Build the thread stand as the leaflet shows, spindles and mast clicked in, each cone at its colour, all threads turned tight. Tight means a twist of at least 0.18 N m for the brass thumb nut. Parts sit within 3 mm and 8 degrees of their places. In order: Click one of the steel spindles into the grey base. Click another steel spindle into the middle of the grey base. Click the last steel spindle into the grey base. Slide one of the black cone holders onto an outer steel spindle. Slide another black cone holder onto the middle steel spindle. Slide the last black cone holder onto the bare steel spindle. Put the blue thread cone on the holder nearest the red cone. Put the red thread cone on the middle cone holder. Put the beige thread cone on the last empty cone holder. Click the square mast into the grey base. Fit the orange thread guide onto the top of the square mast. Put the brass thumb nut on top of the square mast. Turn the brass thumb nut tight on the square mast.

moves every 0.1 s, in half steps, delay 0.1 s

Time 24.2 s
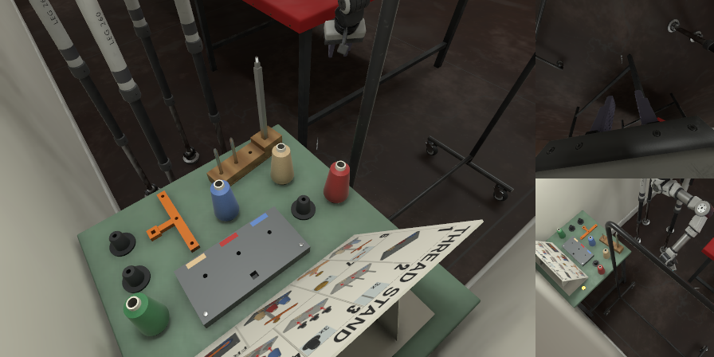C552 R546648484498591541400499497036e504542519

R500534500e500536500
R500540500e500540500
R500546500e502544499
R500550500e504546499
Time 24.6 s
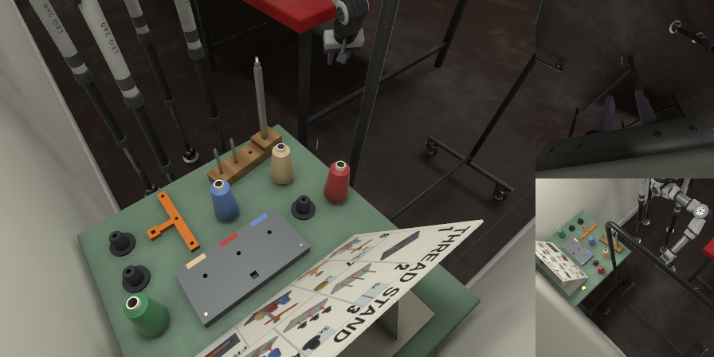C552 R546656484498591541400499497036e504550519

R500542500e501540497
R500542500e499540498
R500544500e500544500
R500542500e500542500
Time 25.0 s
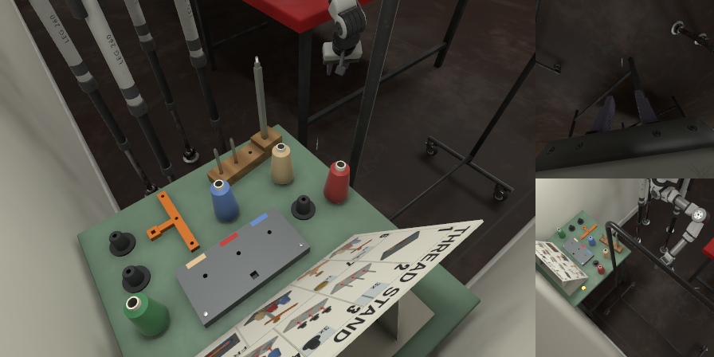C552 R546666484498591541400499497036e505559519

R500540500e500540500
R500540500e500542500
R499540498e500542500
R500542500e500542500
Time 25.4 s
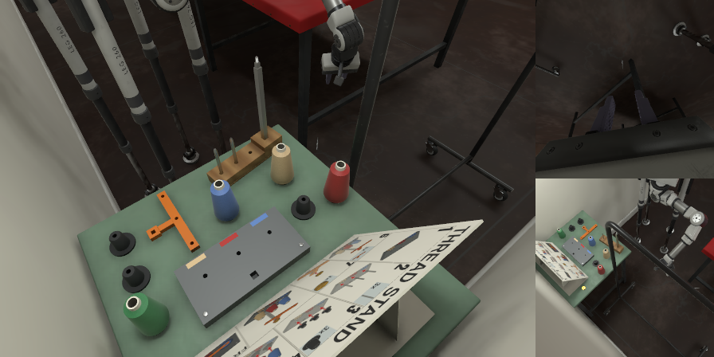C552 R546674484498591541400499497036e505568519

R500542500e500542500
R500542500e500542500
R500540500e500540500
R500538500e500538500
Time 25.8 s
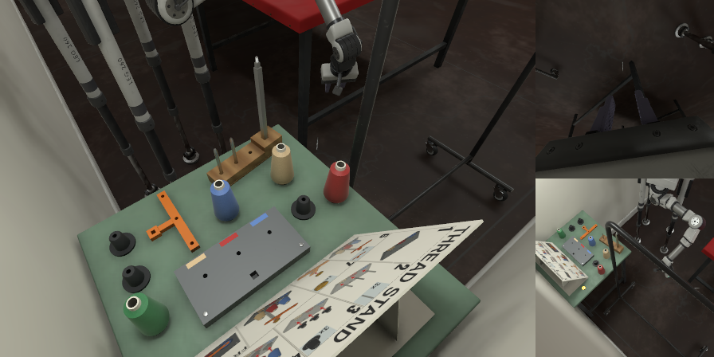C552 R546683484498591541400499497036e505577519

R500540500e500540500
R500542500e500542500
R500542500e500542500
R500540500e500540500
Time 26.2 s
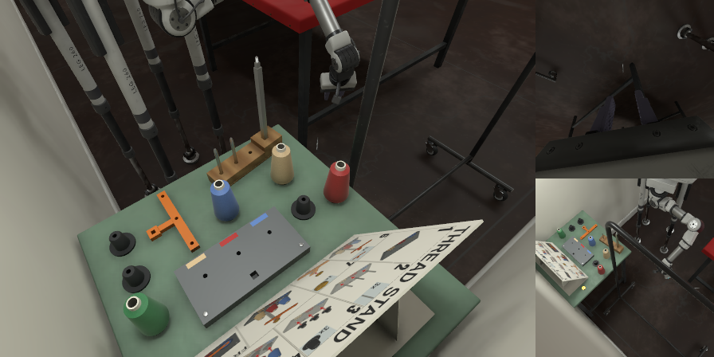C552 R546691484498591541400499497036e505585519

R500536500e500538500
R500538500e500538500
R500540500e500540500
R500542500e500542500
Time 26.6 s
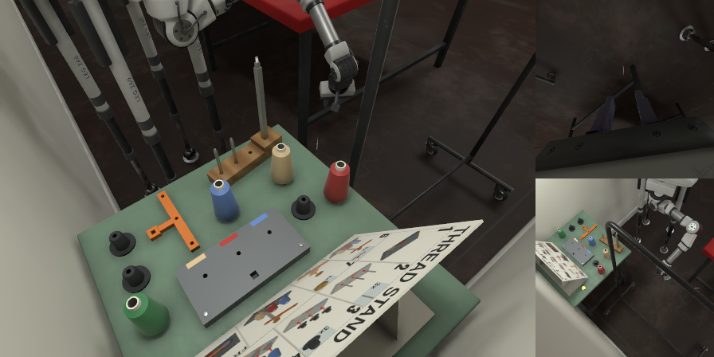C552 R546700484498591541400499497036e505593519

R500542500e500542500
R500540500e500540500
R500538500e500538500
R500536500e500538500
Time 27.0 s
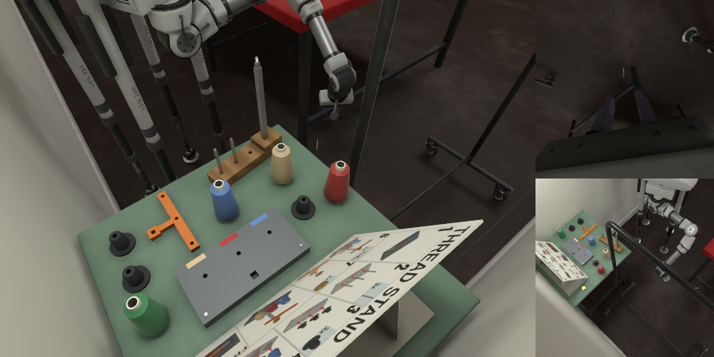C552 R546708484498591541400499497036e505601519

R500538500e500538500
R500540500e500538500
R500540500e500538500
R500538500e500538500
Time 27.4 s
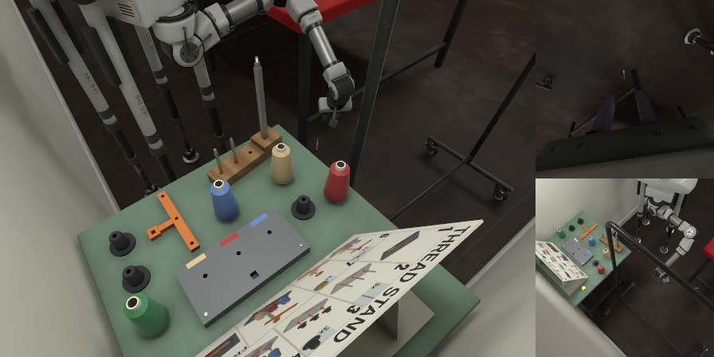C552 R546716484498591541400499497036e505609519

R500536500e500538500
R500536500e500536500
R500536500e500536500
R500538500e500536500
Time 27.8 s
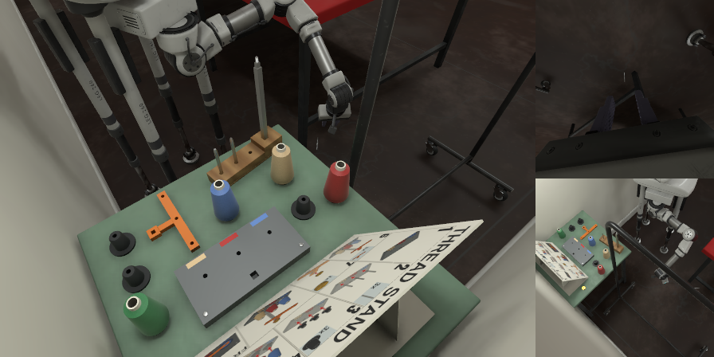C552 R546723484498591541400499497036e505617519

R500536500e500536500
R500536500e500536500
R500534500e500536500
R500534500e500536500
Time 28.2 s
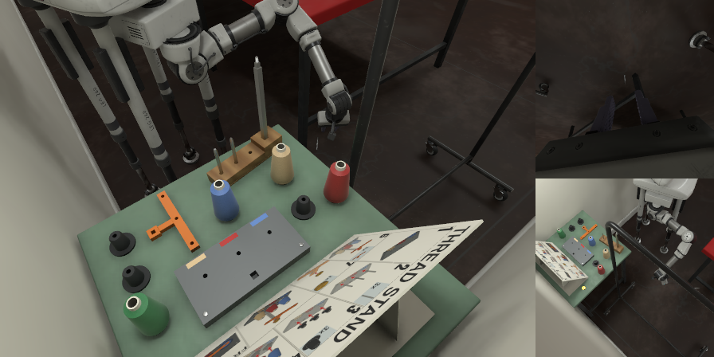C552 R546731484498591541400499497036e505624519

R500534500e500536500
R500538500e500536500
R500538500e500536500
R500536500e500536500
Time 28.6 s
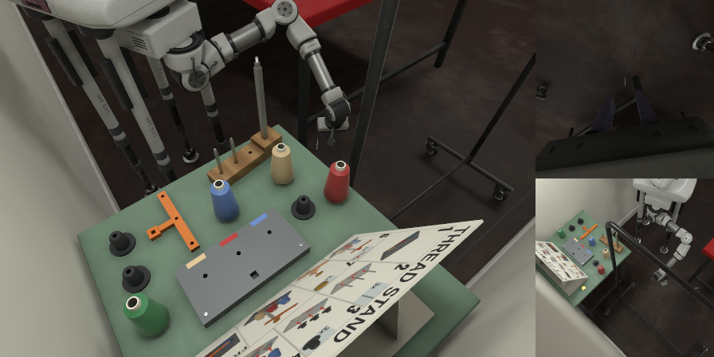C552 R546738484498591541400499497036e505632519

R500532500e498534501
R500528500e496532501
R500522500e496528501
R500516500
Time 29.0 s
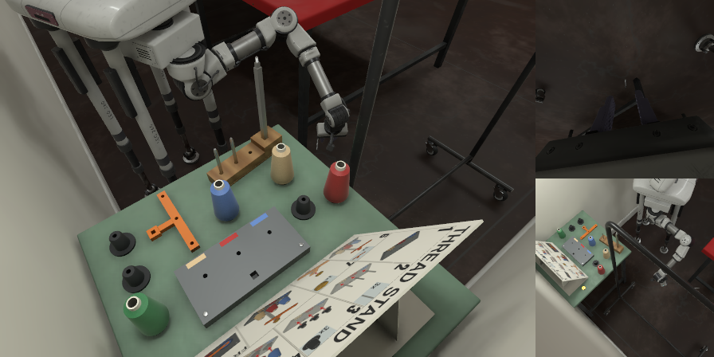C552 R546744484498591541400499497036e504639519

R500508500
R500504500
hold
hold
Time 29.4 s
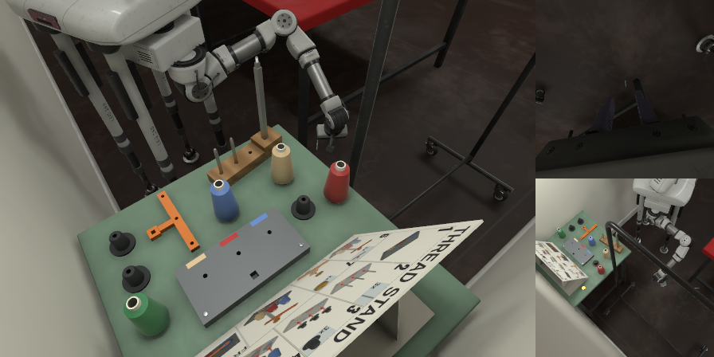C552 R546745484498591541400499497036e504639519

hold
R500504500
R500512500e500514500
R500524500e500526500
R500538500e500538500
R500546500e502544499
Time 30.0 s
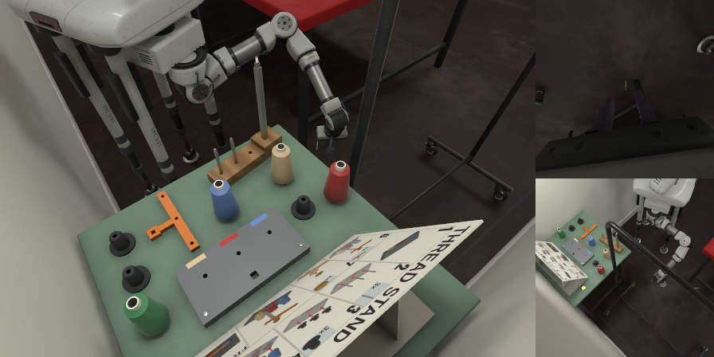C552 R546750484498591541400499497036e504644519

R500552500e502548499
R500550500e502546499
R500542500e500542500
R500540500e500540500
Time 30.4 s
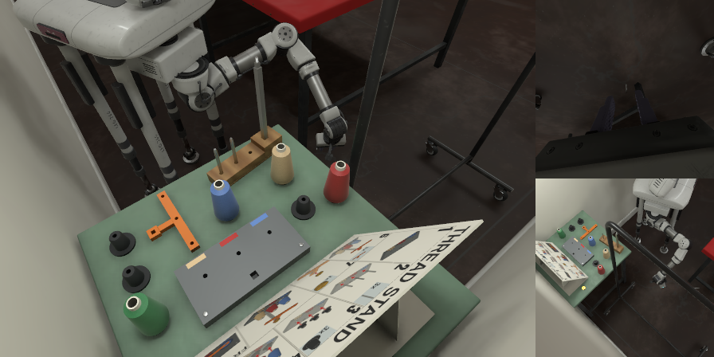C552 R546760484498591541400499497036e505654519

R500538500e500538500
R500538500e500538500
R500540500e500540500
R500540500e500540500
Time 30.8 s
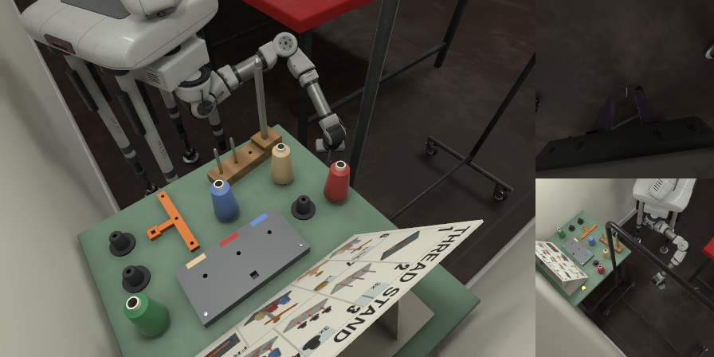C552 R546767484498591541400499497036e505662519

R500538500e500538500
R500534500e500536500
R500538500e500538500
R500538500e500538500
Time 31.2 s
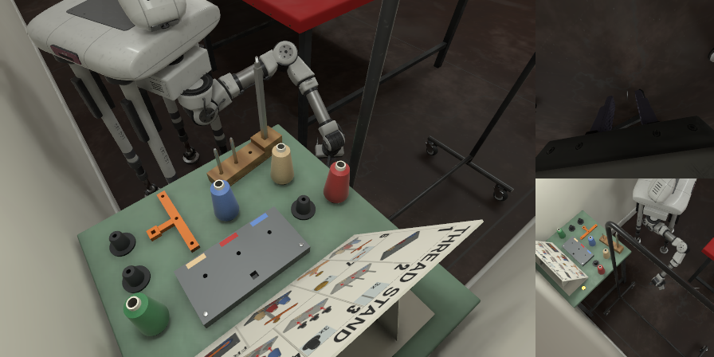C552 R546774484498591541400499497036e505669519

R500538500e500538500
R500536500e500536500
R500536500e500536500
R500536500e500536500
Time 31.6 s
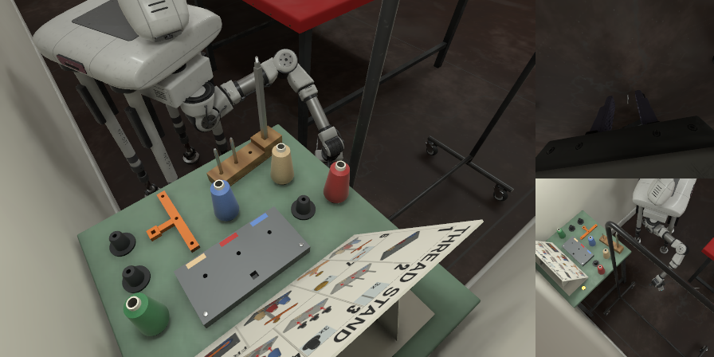C552 R546782484498591541400499497036e505677519

R499528498e498532501
R500518500e496522501
R500506500
hold
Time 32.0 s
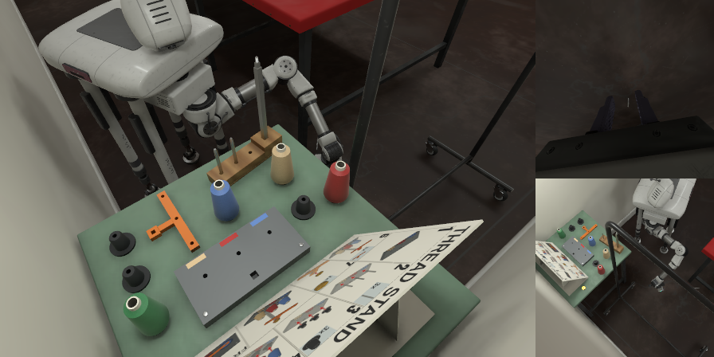C552 R546787484498591541400499497036e504682519

hold
hold
hold
R501510518
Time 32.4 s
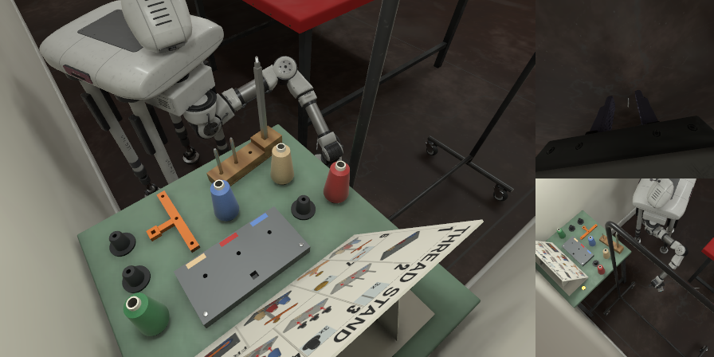C552 R546787484498591541400499497036e504682519

R504522541503498501500
R506534567504494501500
R509542583506494500500e483546545
R509546596506494500500e478550551
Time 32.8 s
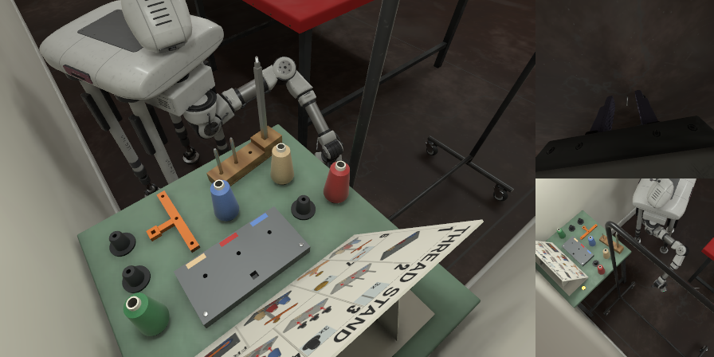C552 R548793496497590544400499494036e502686525

R509548596506494500500e481542539
R511546595506494500500e485534528
R511548595506494500500e480552536
R509548596506494500500e479554534
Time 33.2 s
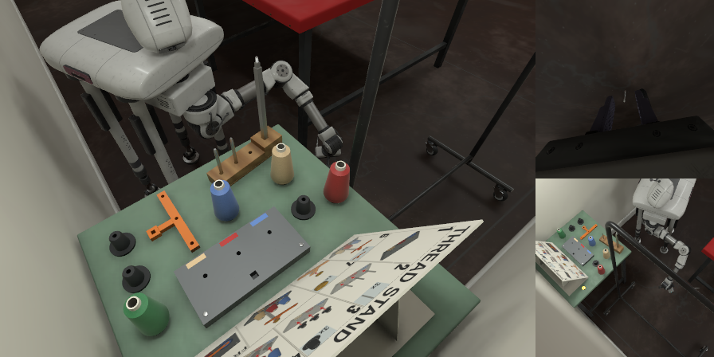C552 R550803516494588547401499490036e498696532

R509548596506494500500e477558534
R509546596506494500500
R509546596506494500500e476558524
R511548595506494500500e477570520
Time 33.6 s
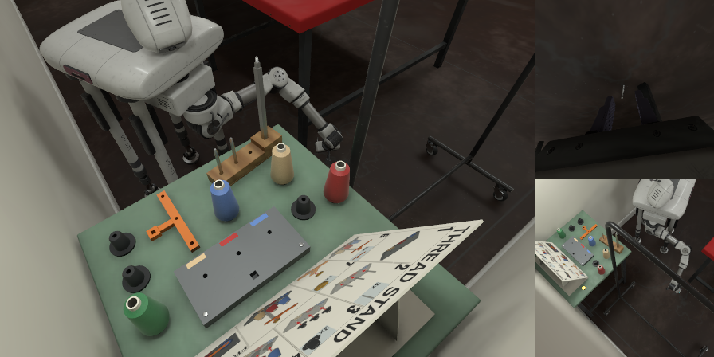C552 R552813536492586551401499485036e494707538

R508548594506494500500e478566515
R508542587506496500500
R507538577506496500500
R507528556
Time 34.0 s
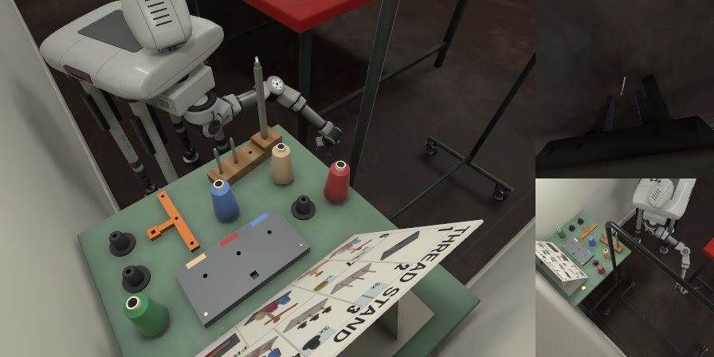C552 R554822554489584554402499481036e491718539

R505520538504498499500e505514490
R504508520e508500491
Re503498497
hold
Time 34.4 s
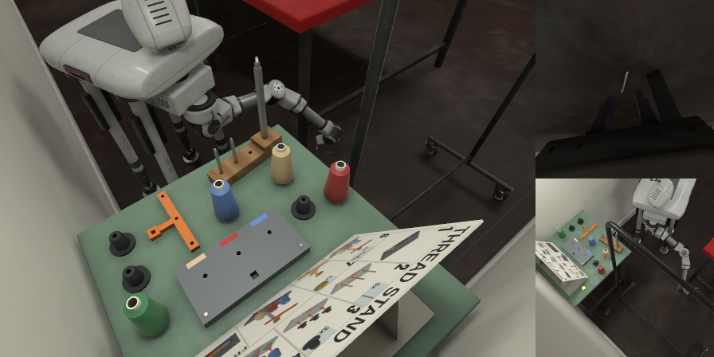C552 R555825559489583555402500480036e492720538

hold
hold
R501500497 B500500501
R503500495 B501500503
R503500491500502500500 B502499505
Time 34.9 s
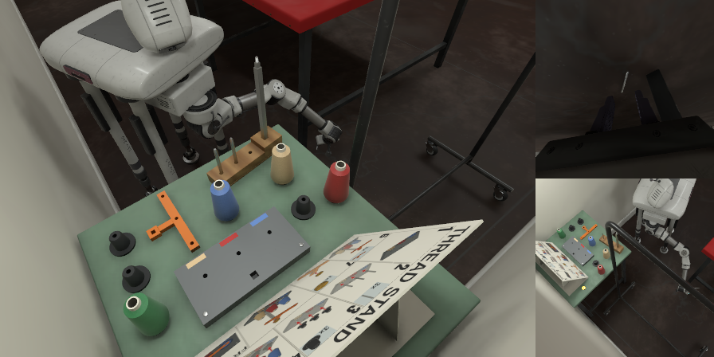C552 R555824559489583555402500480036e492720538

R502500487500504500500 B502498507
R503500482500504500500 B503497509
R504500480500504500500 B504497511
R506500477500506500500 B505497513
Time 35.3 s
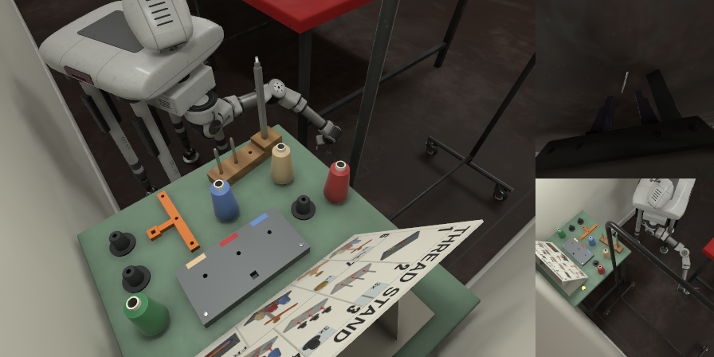C552 R555824559489583555402500480036e492719539

R507500475500506500500 B505496515
R508500472500506500500 B505496517
R507500469500508500500 B506495518
R508500466500508500500 B507495520
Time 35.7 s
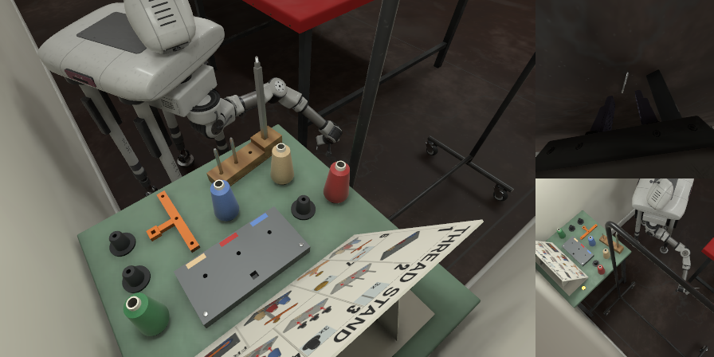C552 R555824559489583555402500480036e493719541

R509500462500508500500 B507495521
R508500460500510500500 B507495522
R508500460500510500500 B507494523
R508502460500510500500 B508493524
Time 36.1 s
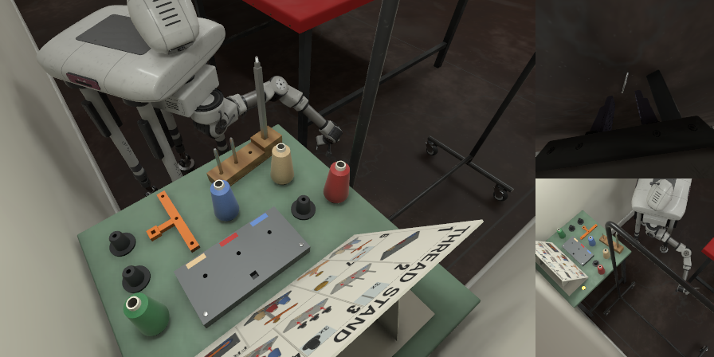C552 R555824558489583555402500481036e495718543

R510502457500510500500 B509494525
R509500455500510500500 B509494525
R509500455498510501500 B508494525
R509500455498510501500 B508493525
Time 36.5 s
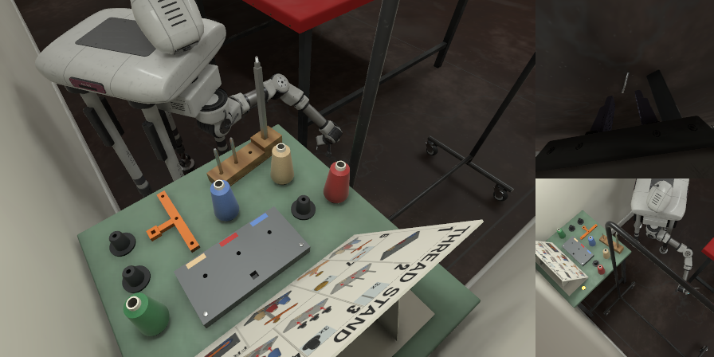C552 R555824558489583555402500481036e496717545

R512500457500510500500 B508494525
R510500457500510500500 B509494525
R510500457500510500500 B508494525
R508500458500510500500 B508494524
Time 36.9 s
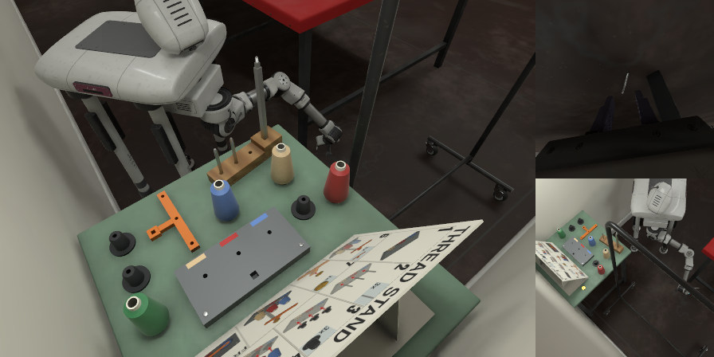C552 R555824558489583555402500481036e498716548

R508500460500510500500 B508494523
R508500464500508500500 B508494522
R508500464500508500500 B507494521
R508500466500508500500 B506495519
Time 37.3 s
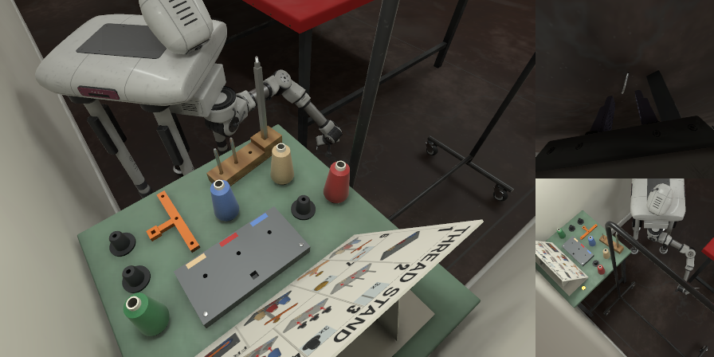C552 R555824558489583555402500481036e499716550

R507500469500508500500 B506496518
R506500471500506500500e506506494 B505496516
R507500475500506500500 B505496515
R506500479500506500500 B504497513
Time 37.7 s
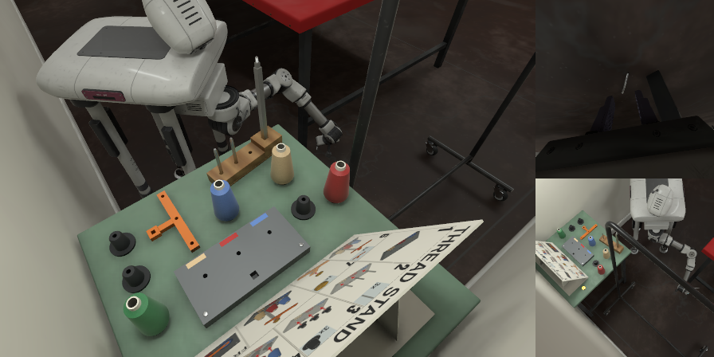C552 R555824557489583555402500481036e499716552

R505502482 B504497511
R504500484500504500500 B503498508
R502500487 B502498506
R502500493 B501499505
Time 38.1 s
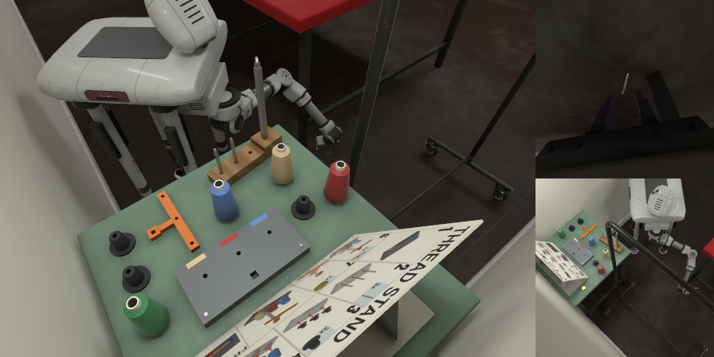C552 R555824557490583555402500482036e500716553

R501500497
hold
hold
hold
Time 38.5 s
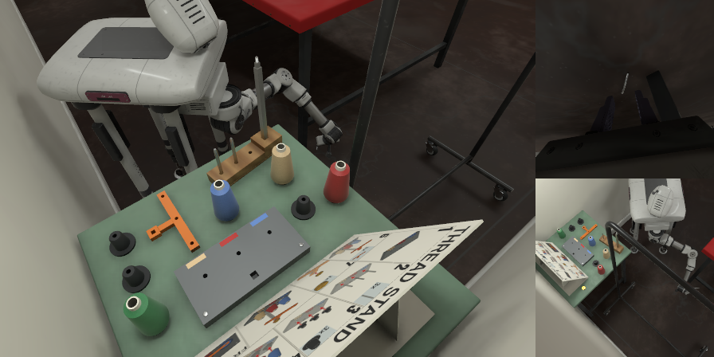C552 R555825558489583555402500481036e500716553

R500502500e501500497
Re503496495
Re504494492
Re506492492
Re505492490
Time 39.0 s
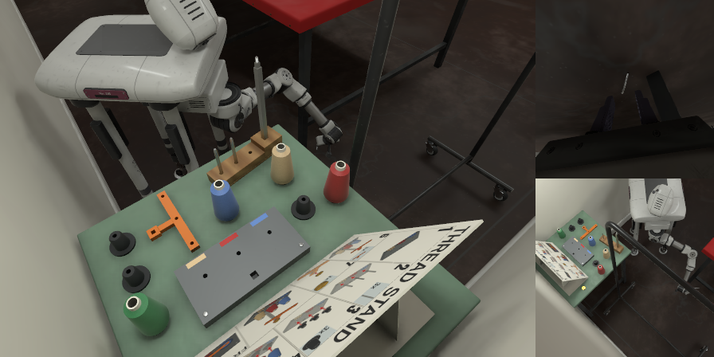C552 R555825558489583555402500481036e501715552

Re505490488
Re506488486
Re506490486
Re505490488
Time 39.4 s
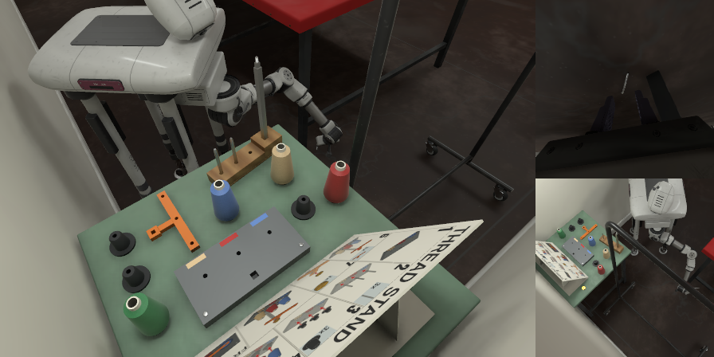C552 R555825558489583555402500481036e502713549

Re503490489
R499498503e503492491
R500498500e501492491
hold
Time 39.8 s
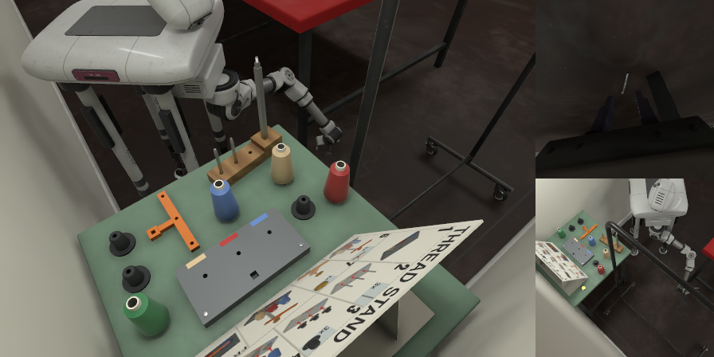C552 R555825558489583555402500481036e503711547

hold
hold
hold
hold
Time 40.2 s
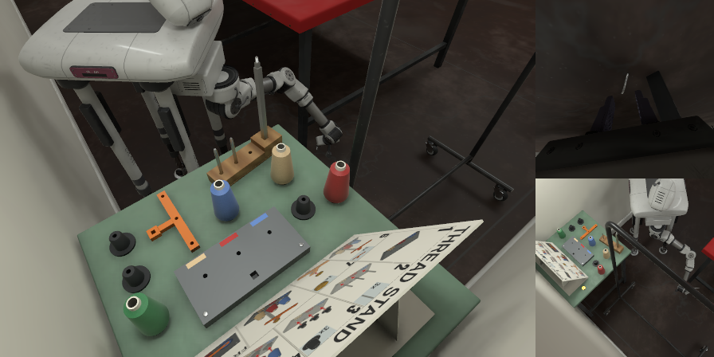C552 R555825558489583555402500481036e503711546

R499502503500500500496
R494516514500504500500e486516502
R490534528500510500500e470536505
R487548540500512500500e456552505
R486552544500514500500e461552502
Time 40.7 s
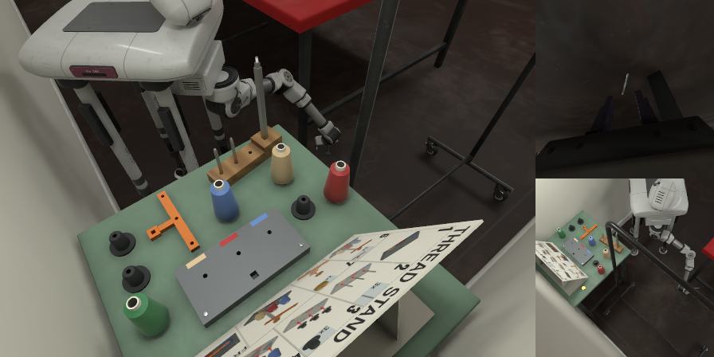C552 R554831563492583555401500486032e498717547

R487546540500512500500
R490534530499510498500
R495518516
R497506505
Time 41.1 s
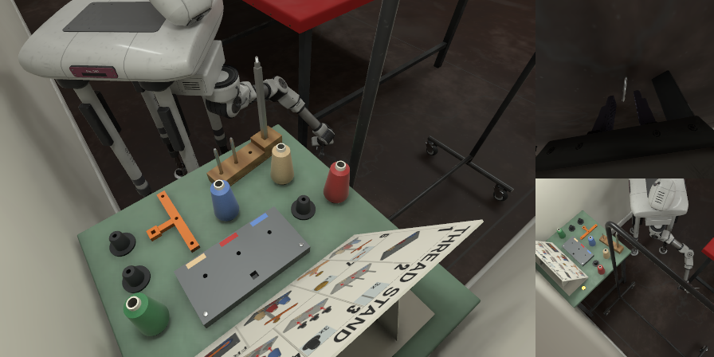C552 R552838569496583556400500493032e494723547

hold
hold
R500512513
R499524523
